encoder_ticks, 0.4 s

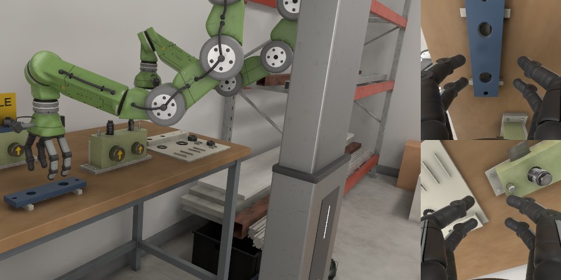R joints -21 12 33 71 112 157 67, 523 -28 152, 1 0 -100, 40 91 0, 42, tips 19 -29 147, 18 29 147, -18 28 146, -18 -29 147. L joints 31 -3 36 74 129 136 -82, 436 414 68, 0 0 -100, 100 0 0, 70, tips 18 44 147, 18 -42 147, -18 -42 147, -18 43 147. Torso joints 829. Base. Camera -428 957 426, 54 -80 -25, -81 -58 9
1809,2186,2425,2861,3324,3832,2810,42,19,-29,147,18,29,147,-18,28,146,-18,-29,147,2406,2011,2461,2886,3519,3592,1115,70,18,44,147,18,-42,147,-18,-42,147,-18,43,147,829,0,0,2048

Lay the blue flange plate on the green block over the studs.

1858,2123,2485,2814,3433,3711,2302,42,19,-28,147,18,28,147,-18,28,146,-18,-29,146,2406,2011,2461,2885,3519,3591,1115,70,18,43,147,18,-43,147,-18,-43,147,-18,43,147,829,0,0,2048
